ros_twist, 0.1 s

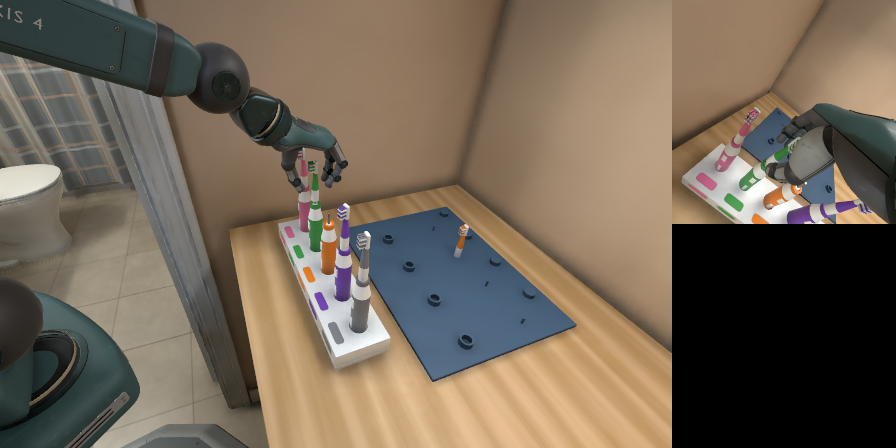R 479 -184 191, 17 5 -98, 81 -58 11, 34, tips 15 23 124, 22 72 125, 4 71 125. Base. Camera 53 -459 485, 70 38 -61, 49 -87 2

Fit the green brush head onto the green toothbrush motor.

twist: {linear: {x: -0.002, y: 0.007, z: 0.004}, angular: {x: -0.12, y: 0.00, z: 0.08}}
gripper: {position: 0.034}
thumb: {thumb_x: 0.000, thumb_y: 0.000, thumb_z: 0.000}
index: {index_x: 0.000, index_y: 0.000, index_z: 0.000}
middle: {middle_x: 0.000, middle_y: 0.000, middle_z: 0.000}
cmd_vel: {linear: {x: 0.000, y: 0.000}, angular: {z: 0.00}}
